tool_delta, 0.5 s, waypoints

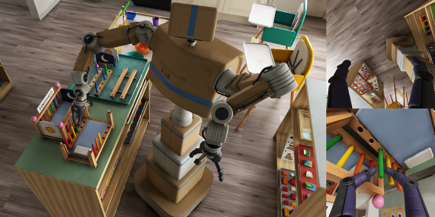R -456 1289 985, -28 94 -21, 55 -2 -84, 17, tips 0 -17 146, 0 16 147. L 205 984 547, 0 100 0, -72 0 69, 126, tips 0 75 146, 0 -74 147. Base. Camera 1439, 3 76 65, 100 -4 0

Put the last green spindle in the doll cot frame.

R497480431504500511509t500496500i500504500 L500500500 B500500500
